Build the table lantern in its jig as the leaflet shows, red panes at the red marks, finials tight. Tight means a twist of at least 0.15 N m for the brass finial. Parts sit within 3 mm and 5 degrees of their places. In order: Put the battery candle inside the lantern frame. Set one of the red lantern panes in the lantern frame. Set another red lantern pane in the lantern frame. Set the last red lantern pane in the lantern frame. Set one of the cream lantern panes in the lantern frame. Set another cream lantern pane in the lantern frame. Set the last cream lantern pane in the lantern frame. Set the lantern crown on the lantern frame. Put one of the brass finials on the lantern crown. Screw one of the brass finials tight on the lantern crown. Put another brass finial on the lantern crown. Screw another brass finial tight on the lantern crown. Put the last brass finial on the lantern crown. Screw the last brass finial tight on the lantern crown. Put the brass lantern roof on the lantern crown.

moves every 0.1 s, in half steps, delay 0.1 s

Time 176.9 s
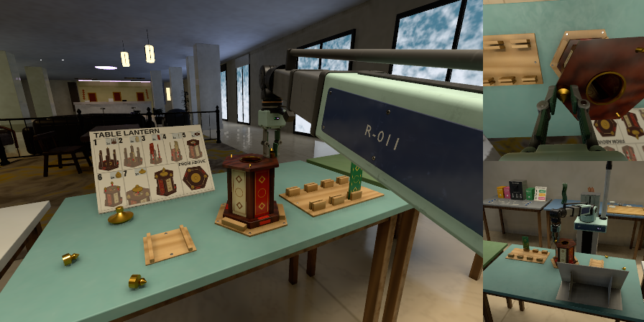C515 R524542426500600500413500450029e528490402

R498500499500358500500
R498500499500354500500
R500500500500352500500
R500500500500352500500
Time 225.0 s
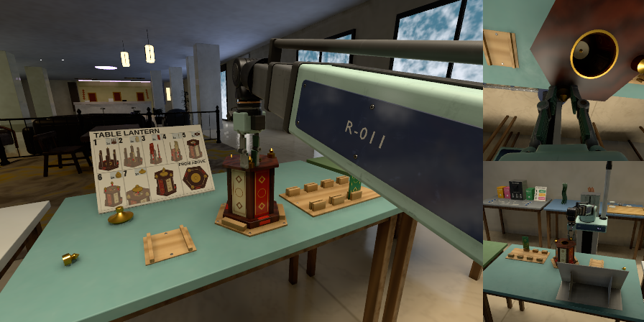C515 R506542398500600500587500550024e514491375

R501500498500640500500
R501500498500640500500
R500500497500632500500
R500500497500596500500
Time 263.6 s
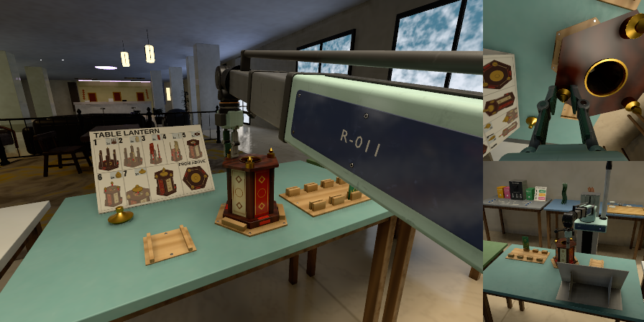C515 R491542427500600500557500418024e500490404

R498498499500648500500
R498498499500648500500
R498498499500648500500
R498498499500648500500
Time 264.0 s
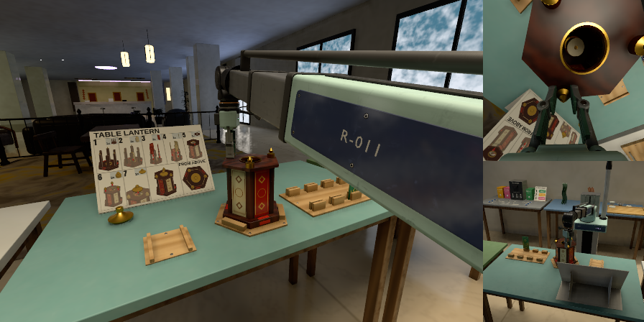C515 R491542427500600500477500403024e500490404

R498498499500640500500
R498498499500600500500
R498498499500556500500
hold
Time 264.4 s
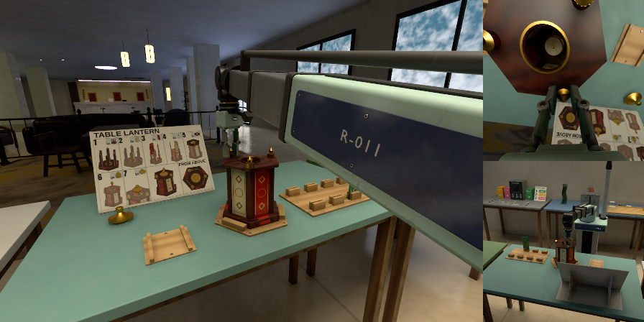C515 R491542427500600500422500438024e500490404

hold
hold
hold
R500498500500452500510
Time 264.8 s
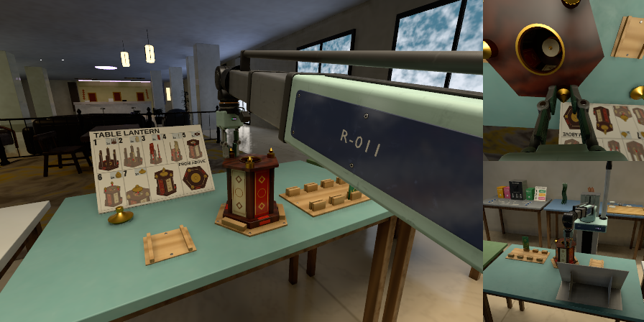C515 R491542427500600500416500446024e500490404

R500498500500406500509
R498498499500370500500
R498498499500358500500
R500500500500354500500
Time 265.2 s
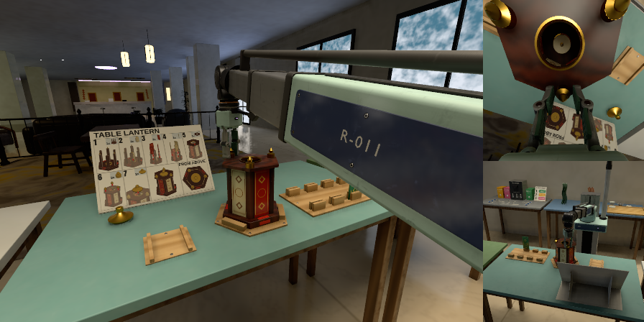C515 R491542427500600500453500412033e500490404

R502500501500352500500
R502500501500352500500
R500500500500352500500
R500500500500354500500
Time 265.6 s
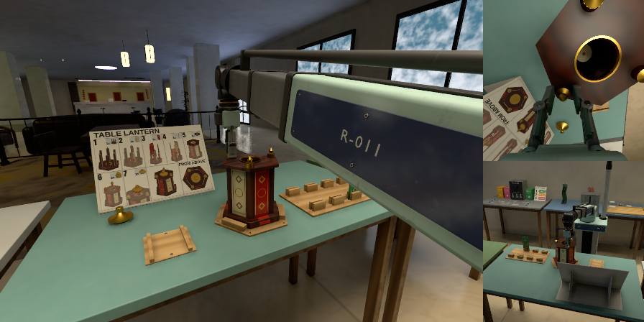C515 R491542427500600500533500406033e500490404

R500500500500354500500
R500500500500352500500
R500500500500352500500
R500500500500352500500
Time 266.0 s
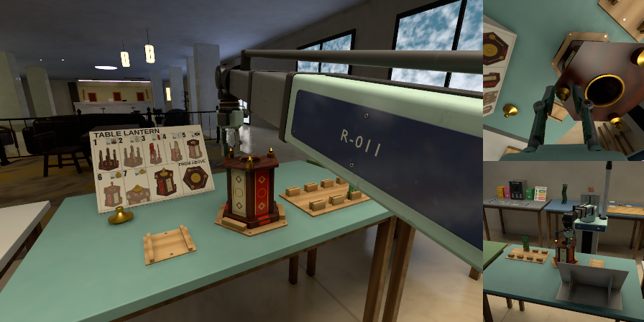C515 R491542427500600500592500461033e500490404

R500500500500352500500
R500500500500352500500
R500500500500352500500
R500500500500354500500
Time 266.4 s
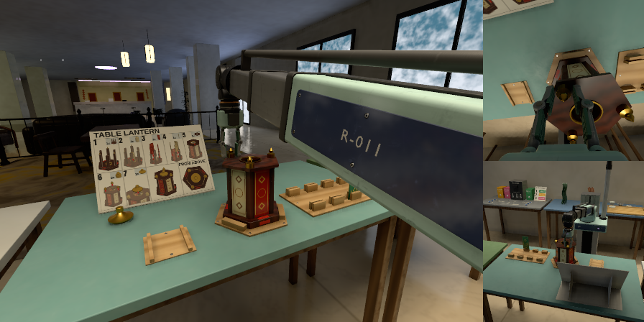C515 R491542427499600500590501543033e500490404

R500500500500354500500
R500500500501354498500
R500500500501352498500
R500500500500352500500
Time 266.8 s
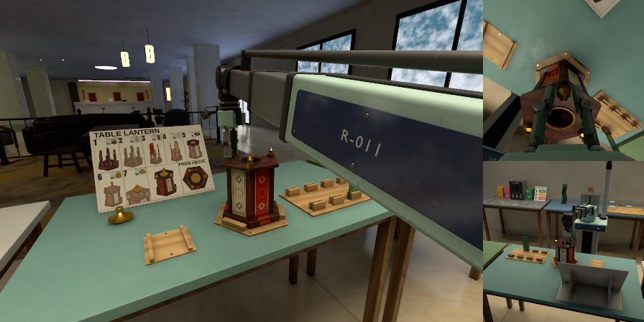C515 R491542427499600500539501592033e500490404

R500500500500352500500
R500500500500352500500
R500500500500352500500
R500500500500352500500
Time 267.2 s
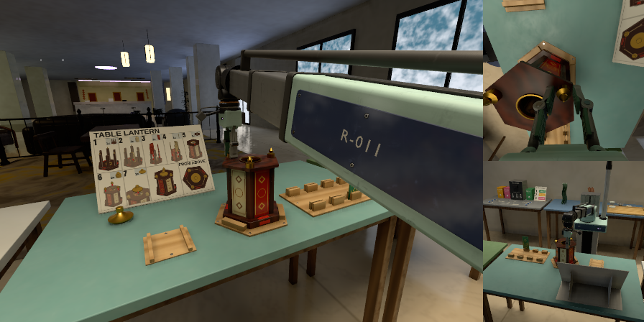C515 R491542427500600500448500586033e500490404

R500500500500354500500
R500500500500354500500
R500500500500360500500
R500500500500398500500
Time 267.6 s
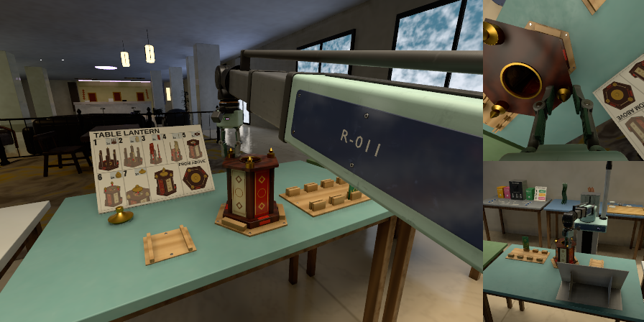C515 R491542427500600500402500519033e500490404

R500500500500450500480
R500500500500524500500
R500500500500582500500
R500500500500620500500
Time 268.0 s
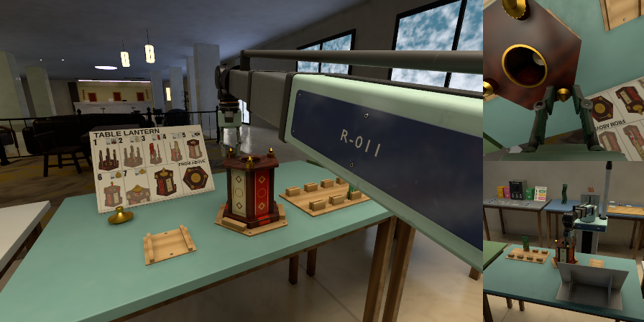C515 R491542427500600500400500498026e500490404

R500500500500636500500
R500500500500642500500
R500500500500642500500
R500500500500642500500
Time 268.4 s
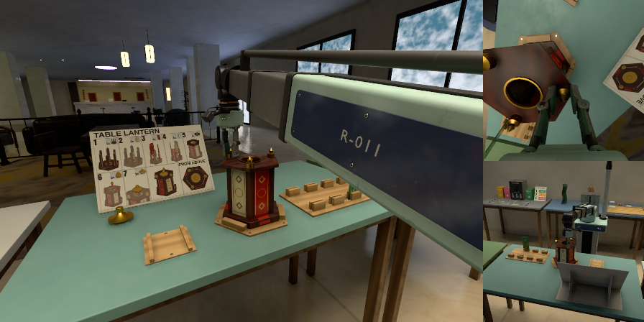C515 R491542427500600500426500567024e500490405

R500500500500642500500
R500500500500644500500
R501500498500644500500
R501500498500644500500
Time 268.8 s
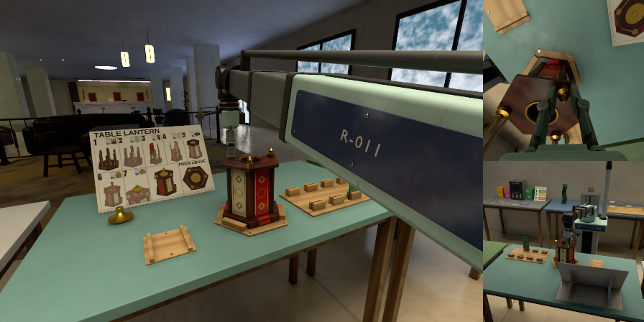C515 R491542427500600500497500600024e500490405

R501500498500644500500
R501500498500644500500
R501500498500642500500
R500500497500642500500
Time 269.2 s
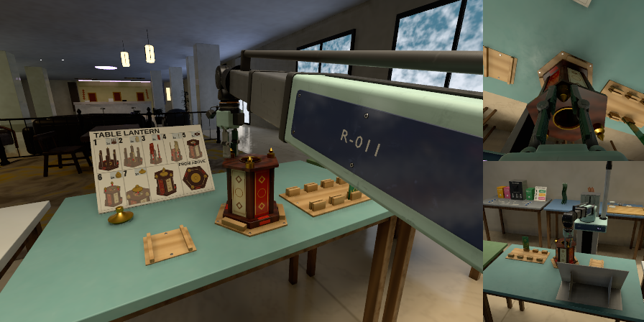C515 R491542427500600500571500571024e500490404

R500500497500642500500
R500500497500644500500
R500500497500644500500
R500500497500644500500
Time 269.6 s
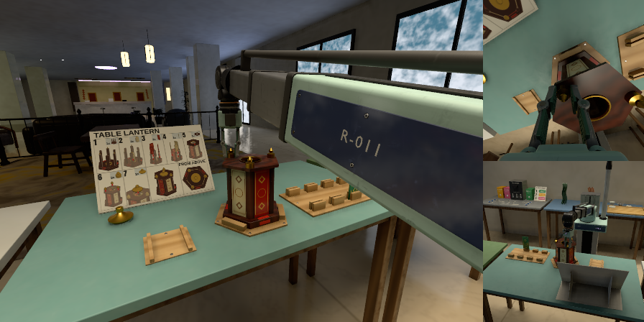C515 R491542427500600501600500498024e500490404

R500500497499642502500
R498500499499644502500
R500500500499636502500
R502500501500600500500
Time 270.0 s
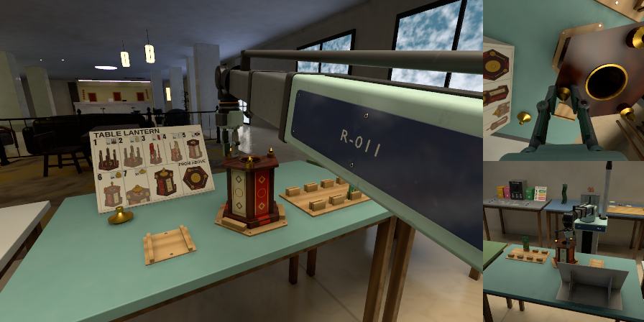C515 R491542427500600500568500427025e500490404

R500500500500556500500
hold
hold
hold
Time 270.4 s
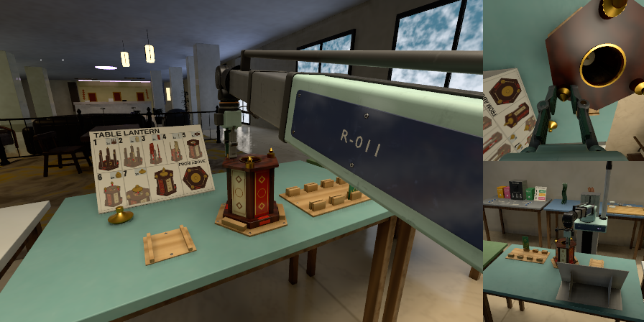C515 R491542427500600500540500409024e500490404

hold
R500500500500502500512
hold
hold
hold
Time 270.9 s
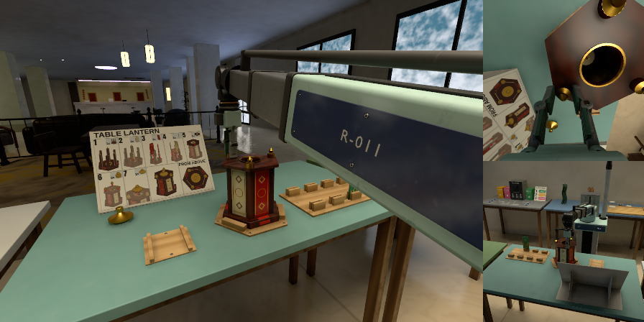C515 R491542427500600500540500408036e500490404

R500490500
R500474500
R490456497501494498508
R470440490501486496500
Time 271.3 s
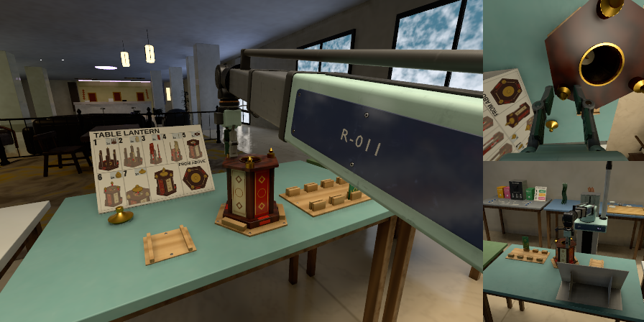C515 R491541427500600500539500408036e500489404

R445448483503474492500
R425474476506464489500
R412502473507458488500
R406522471509456489500
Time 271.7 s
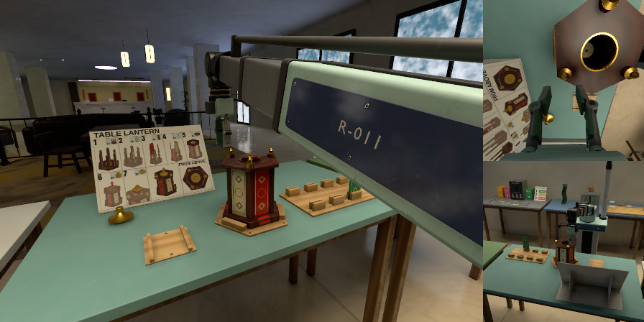C515 R484533425503600502550500413044e492482402

R406532471509454489500
R406536471510454490500
R406538471510454490500
R406540471512454491500
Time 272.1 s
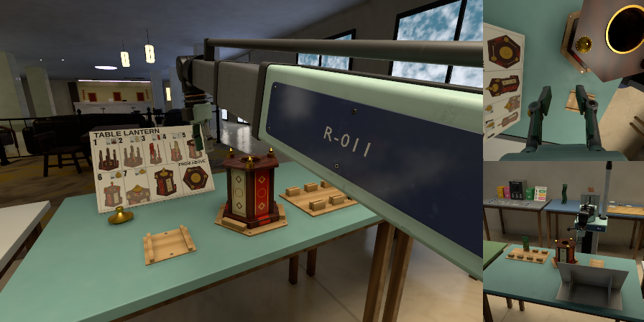C515 R468537420508599509571500429044e476486394

R405540470512454491500
R405540470513454493500
R403540471512454494500
R403540471514454495500
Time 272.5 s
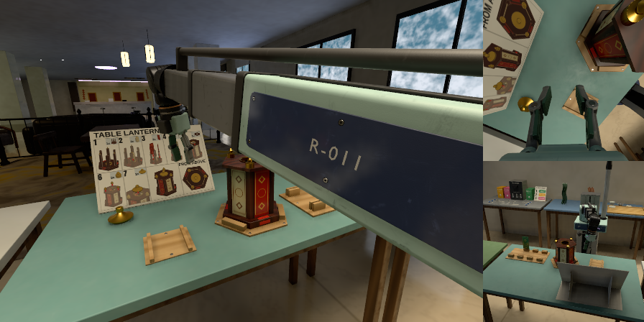C515 R453543415510598518587500450044e462492386

R403540471514454495500
R405542470514454495500
R403542471514454498500
R403540471514454498500
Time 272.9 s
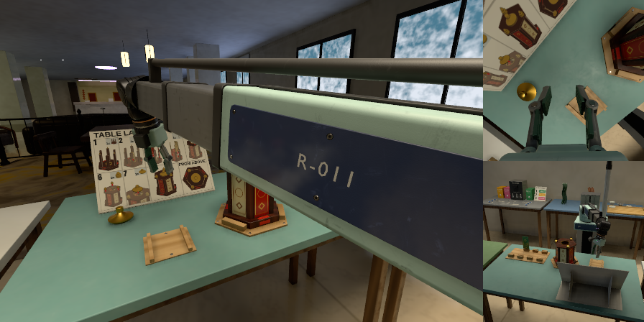C515 R437550411507596527597500474044e449499377

R403542471514454501500
R403542471514452501500
R405544473514454501500
R408546475513456503500
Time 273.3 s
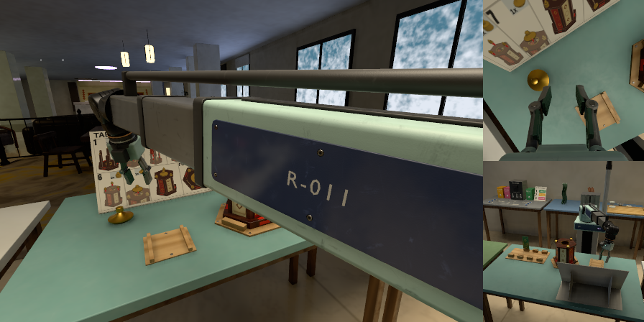C515 R421557406500593536600500501044e439506369

R417544480512462501500
R436544489509470502500
R456538499506480502500
R475534506503488502500
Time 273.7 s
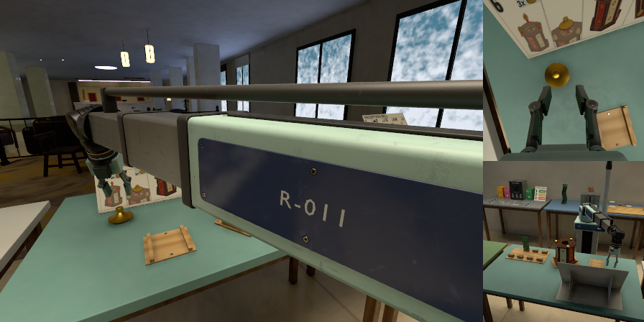C515 R407565403491591541597500523044e432514363

R488524506
R496514505
hold
hold
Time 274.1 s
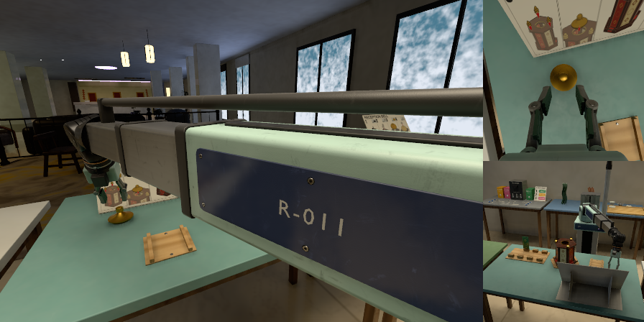C515 R404569404488590542596500528044e430518364

R500500500
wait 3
R497514508
R495528516
R493542522
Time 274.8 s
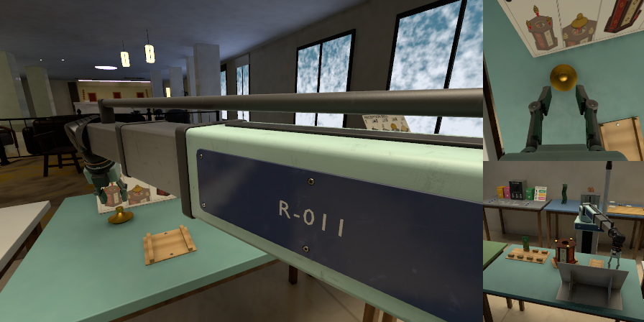C515 R404570404487590542596500528044e430519364

R492550527
R493548525
R494542521
R496530515
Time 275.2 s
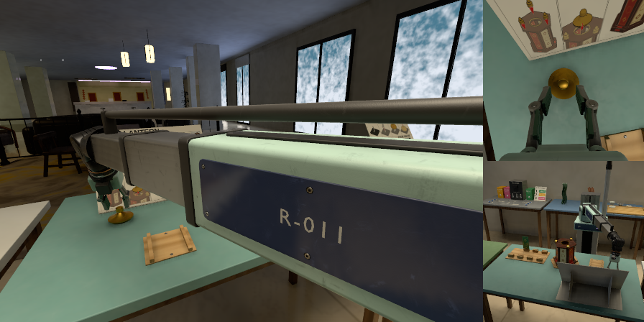C515 R403576407488590542596500528044e429525368

R496520509500500500468
R498510506
R499506502
hold
